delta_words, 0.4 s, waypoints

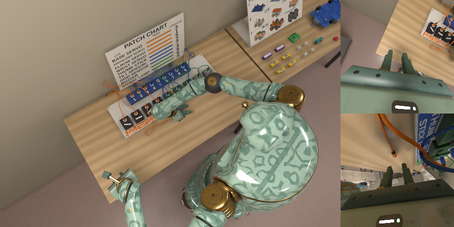R 110 1353 539, 69 65 31, -40 -2 92, 26. L -201 1163 155, -36 87 35, 70 0 72, 26. Base. Camera 1412, 1 93 36, 100 -1 0

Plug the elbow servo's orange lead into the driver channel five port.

R right 12 down 46 away 1 tipaway 0 L right 0 B500500500
